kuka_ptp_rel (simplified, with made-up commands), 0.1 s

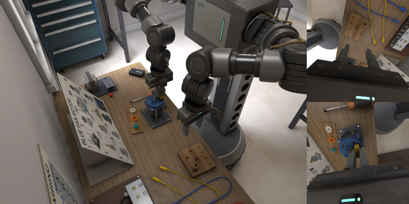R joints 108 -8 -108 98 -68 15 -68, 434 50 147, 0 0 -100, -99 10 0, 12. L joints 122 44 -119 118 -74 17 73, 466 316 210, 0 0 -100, 100 5 0, 50. Torso joints 701. Base. Camera 819 681 895, -33 -59 -74, -85 53 -5

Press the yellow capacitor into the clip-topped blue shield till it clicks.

R: PTP_REL {A1 -0.01, A2 0.02, A3 0.04, A4 0.14, A5 -0.01, A6 -0.05, A7 0.11}
R: GRIP(8.3)
